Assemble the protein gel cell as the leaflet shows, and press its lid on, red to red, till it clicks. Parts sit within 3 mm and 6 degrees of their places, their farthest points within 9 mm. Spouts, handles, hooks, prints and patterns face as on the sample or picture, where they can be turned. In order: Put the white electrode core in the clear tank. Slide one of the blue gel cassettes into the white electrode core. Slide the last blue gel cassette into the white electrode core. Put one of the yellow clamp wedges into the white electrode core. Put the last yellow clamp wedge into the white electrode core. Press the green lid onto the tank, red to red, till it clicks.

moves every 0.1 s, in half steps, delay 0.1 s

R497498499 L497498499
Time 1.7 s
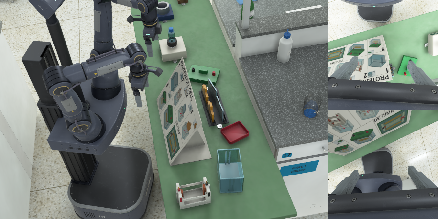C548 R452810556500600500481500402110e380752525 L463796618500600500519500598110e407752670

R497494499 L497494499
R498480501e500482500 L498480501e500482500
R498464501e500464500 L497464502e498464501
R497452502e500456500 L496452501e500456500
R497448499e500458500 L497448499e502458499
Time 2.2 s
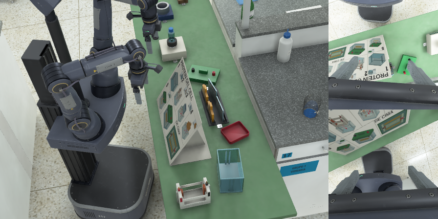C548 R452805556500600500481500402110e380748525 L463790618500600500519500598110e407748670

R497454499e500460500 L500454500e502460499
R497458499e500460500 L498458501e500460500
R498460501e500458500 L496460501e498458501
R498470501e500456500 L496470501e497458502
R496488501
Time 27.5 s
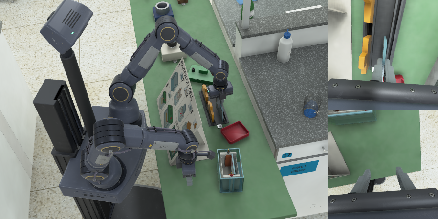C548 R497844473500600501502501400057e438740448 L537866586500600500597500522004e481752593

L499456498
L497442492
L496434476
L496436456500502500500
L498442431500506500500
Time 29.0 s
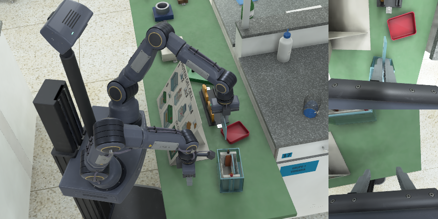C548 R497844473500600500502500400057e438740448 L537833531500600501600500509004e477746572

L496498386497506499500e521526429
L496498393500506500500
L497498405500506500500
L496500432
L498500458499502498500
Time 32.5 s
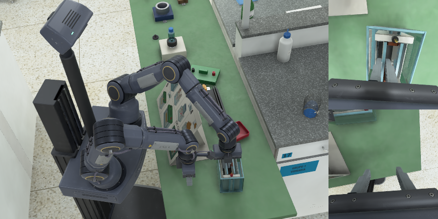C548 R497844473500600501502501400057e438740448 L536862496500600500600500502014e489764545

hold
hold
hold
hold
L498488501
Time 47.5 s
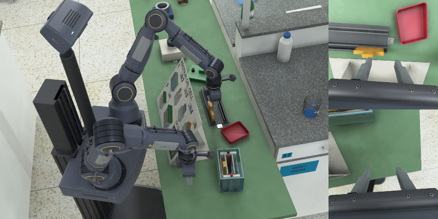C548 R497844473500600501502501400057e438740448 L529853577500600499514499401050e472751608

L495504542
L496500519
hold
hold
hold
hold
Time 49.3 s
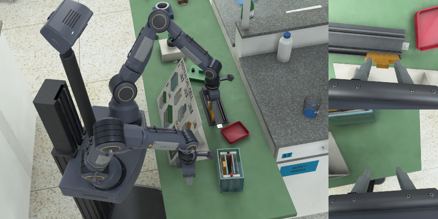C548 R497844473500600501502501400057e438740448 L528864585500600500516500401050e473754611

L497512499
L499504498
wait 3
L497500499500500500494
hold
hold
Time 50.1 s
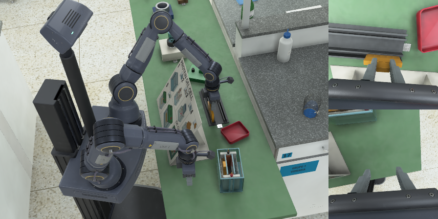C548 R497844473500600501502501400057e438740448 L528866585500600500516500401027e475756611

L497490499
L497478499
L499456498
L500440493
L503434476
L508434455500502500500
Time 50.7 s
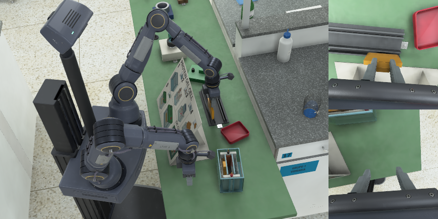C548 R497844473500600500502500400057e438740448 L528858585500600500516500401027e471753611

L515442431500504500500
L518450410500504500500
L518454400500504500500
L521454393500506500500
L520456396500506500500
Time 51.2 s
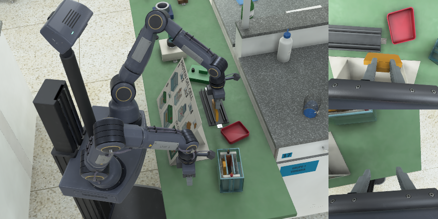C548 R497844473500600500502500400057e438740448 L533844565500600500513500401027e473750604

L521458393500504500500
L521466393500504500500
L521474390500506500500
L522486388499506498500
L523494389499504498500
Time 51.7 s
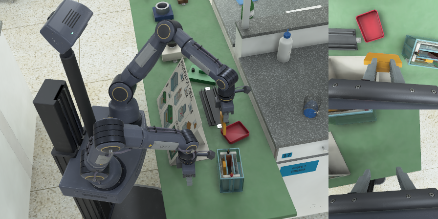C548 R497844473500600500502500400057e438740448 L539834536499600500508501400027e485754589

L523498386499504498500
L523498389500504500500
L520498396500504500500
L518498410499504498500
L512498433499504498500
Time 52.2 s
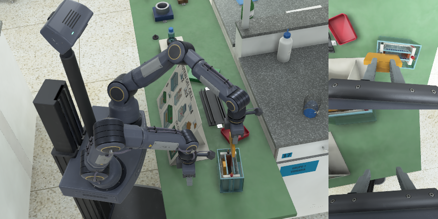C548 R497844473500600501502501400057e438740448 L545833506499600501504501400027e495764565

L508498458
L504500481
hold
hold
hold
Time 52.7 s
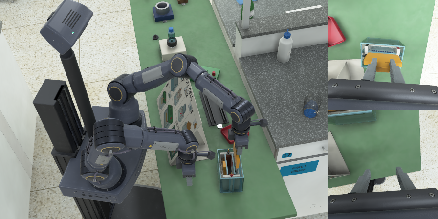C548 R497844473500600501502501400057e438740448 L548834496500600500502500400027e497770555

hold
hold
L498498504
L499498506
L498498504
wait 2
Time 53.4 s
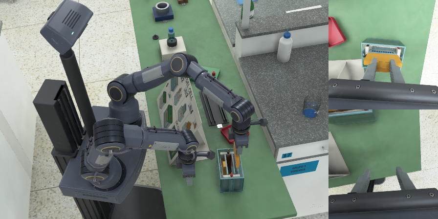C548 R497844473500600501502501400057e438740448 L548833496500600500502500400027e497769556

L498504501
L498510501
L498520504
L498528504
L498534501
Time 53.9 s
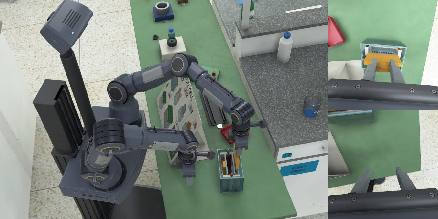C548 R497844473500600501502501400057e438740448 L548837496500600500502500400027e497770556

L497536499
L497536499
L498536501e512520504
L498538501
L498540501499500498500
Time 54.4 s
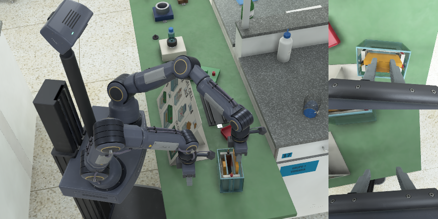C548 R497844473500600501502501400057e438740448 L548847496500600500502500400027e499773556

L497544502
L497548502
L498562501
L498564501
L497562502
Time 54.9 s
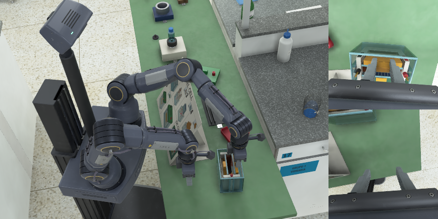C548 R497844473500600501502501400057e438740448 L548858496500600500502500400027e502777556

L497554502
L497544502
L497542502
L497536502
L497528502500500500512
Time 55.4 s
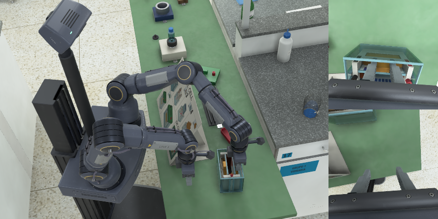C548 R497844473500600501502501400057e439740448 L548863496500600500502500400027e503781556

L497518502
L497508502
L498498501
hold
hold
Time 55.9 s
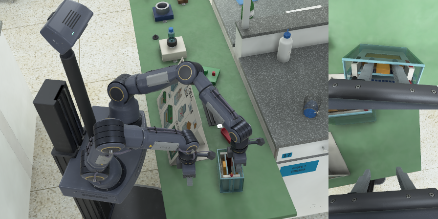C548 R497844473500600501502501400057e438740448 L548864496500600500502500400039e503780556

hold
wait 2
L498488501
L498474501
L497456499
L497442502
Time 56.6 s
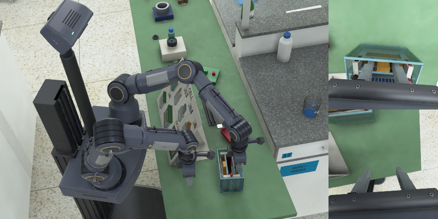C548 R497844473500600501502501400057e438740448 L548861496500600500502500400039e502779556

L498436511500496500500
L496444522500490500500
L491458540500480500500
L489476558500472500500
L487490572500466500500
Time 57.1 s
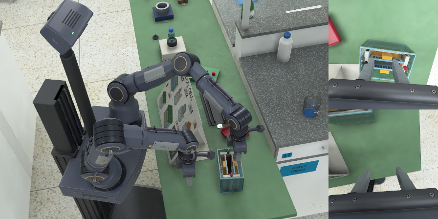C548 R497844473500600501502501400057e438740448 L547847501500600500510500400039e499771561

L486496578500462500500
L484498579501462502500
L484498579501462502500
L485500581500460500500
L485500581500462500500
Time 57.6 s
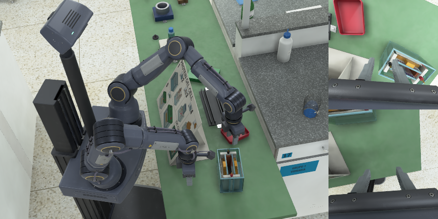C548 R497844473500600501502501400057e438740448 L544846521500600500542500409039e493762575

L486498578500462500500
L487498580500462500500
L486502578500462500500
L484504579501462502500
L485506581501460502500
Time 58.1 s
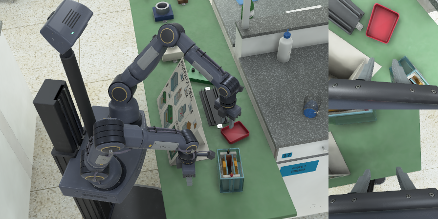C548 R497844473500600501502501400057e438740448 L541846542500600500572500430039e485754588

L486508578500460500500
L486510578500462500500
L486510578500462500500
L484512579500460500500
L485512576500462500500
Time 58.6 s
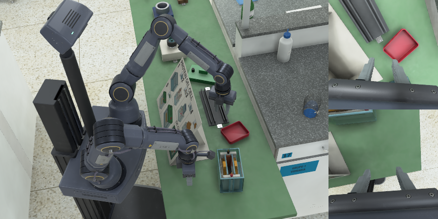C548 R497844473500600501502501400057e438740448 L537849563500600500592500461039e478750596

L488510577500462500500
L488510577500462500500
L486510578502462499500
L484510579503462501500
L486510578500460500500
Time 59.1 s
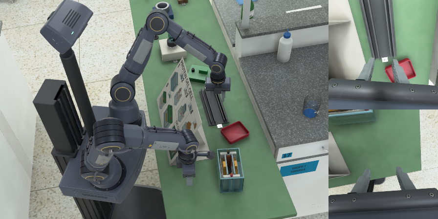C548 R497844473500600501502501400057e438740448 L534852584500600500600500496039e472748602

L486512578500460500500
L486510578500462500500
L485510576500462500500
L485510576500462500500
L486512578500462500500
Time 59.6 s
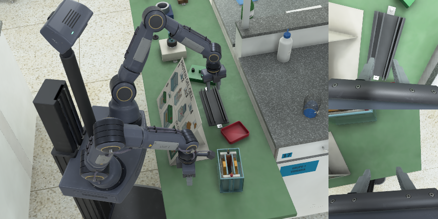C548 R497844473500600501502501400057e438740448 L530855605500600500595500532039e468749607

L486510578500462500500
L486510578502460499500
L486510575502462499500
L486512575500462500500
L485512576500462500500
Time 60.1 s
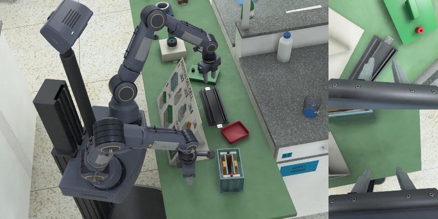C548 R497844473500600501502501400057e438740448 L527859626500600500577500563039e467751612

L484510579500460500500
L485510576500462500500e504520527
L485510576501462502500e504524527
L486508571500464500500
L489508561502468499500
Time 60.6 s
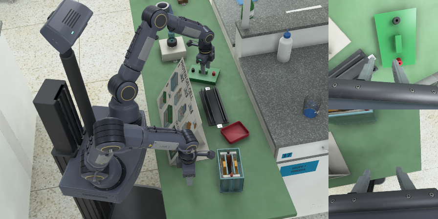C548 R497844473500600500502500400057e438740448 L524862647500600499550501587039e469756618

L490504546502476499500
L492504527500486500500
L496500512500494500500
hold
hold
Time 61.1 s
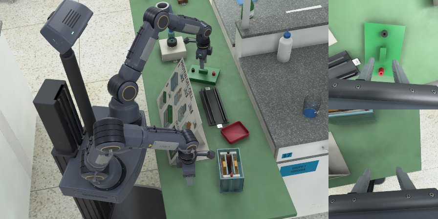C548 R497844473500600500502500400057e438740448 L522864658500600499533501595039e470760622

hold
L497498499
hold
L498496497
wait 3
L496508498
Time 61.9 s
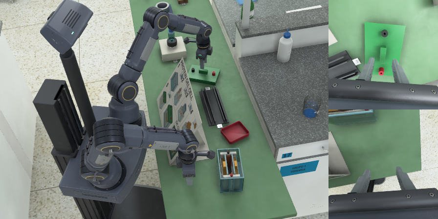C548 R497844473500600500502500400057e438740448 L522864658500600500533500595039e470759621

L495518496
L495532496
L496542498
L496544498
L496540498502498499472
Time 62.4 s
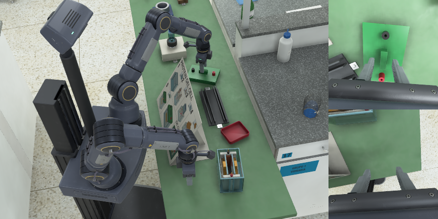C548 R497844473500600500502500400057e438740448 L522872658500600500533501594039e472762623

L497526499
L497514499500500500500
L499504498
hold
hold
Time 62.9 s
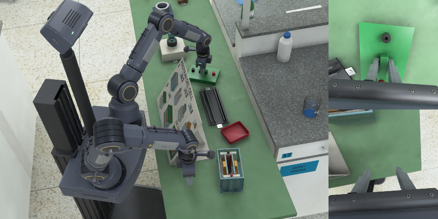C548 R497844473500600500502500400057e438740448 L521877658500600500532500595016e474766624

hold
hold
L497498499500500500494
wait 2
L499488498
L498474497
L500456490502504499500
L501442477500508500500
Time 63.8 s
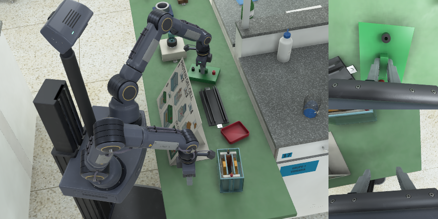C548 R497844474500600500502500400057e438740448 L521874657500600500532500595015e473765624

L506438452500514500500
L506442428500522500500
L510446410500528500500
L512448399500532500500
L513452393500532500500
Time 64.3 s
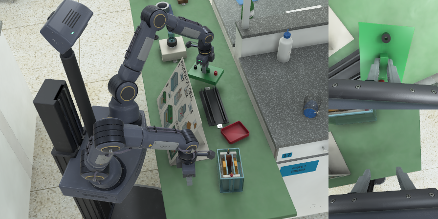C548 R497844473500600500502500400057e438740448 L524860641500600500549500587015e468754616

L512452392500534500500
L512452394500534500500
L512450392498534501500
L512450392498532501500
L513452393500532500500
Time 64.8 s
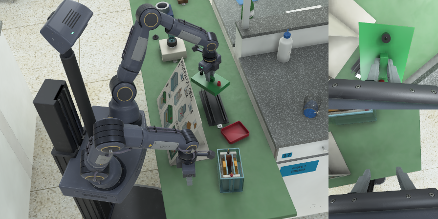C548 R497844473500600500502500400057e438740448 L528847612500600500574500567015e463746607

L514450390499534498500
L513452396499534498500
L512452394500534500500
L513452393500534500500
L514452390500534500500
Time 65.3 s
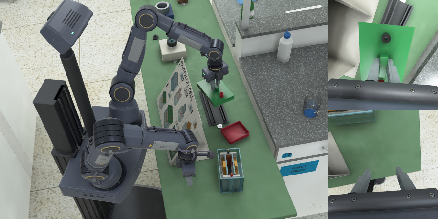C548 R497844473500600500502500400057e438740448 L532835584500600500591500541015e462743601

L513452393498532501500
L513450393498532501500
L512454394499532498500
L506466396499528498500
L497480395500524500500
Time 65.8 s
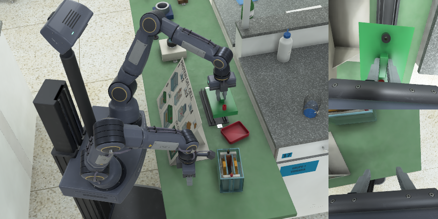C548 R497844473500600500502500400057e438740448 L536823555500600500599500513015e469744593

L487500394500516500500
L479518396499508498500
L471532398
L467540396500502500500
L465542397
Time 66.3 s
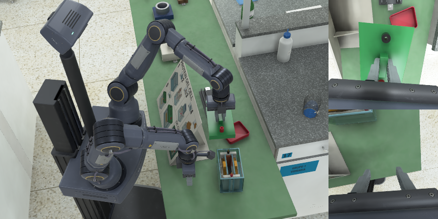C548 R497844473500600500502500400057e438740448 L531827527500600500600500502015e476746581

L466540399
L468536405
L472532417
L479522442
L487514463
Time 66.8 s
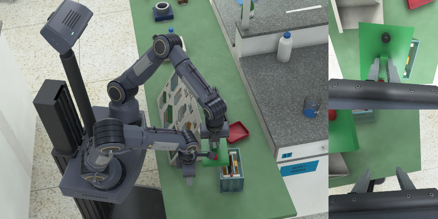C548 R497844473500600501502501400057e438740448 L524837502500600501600500502015e482751564

L493506483
hold
hold
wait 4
L498496504
hold
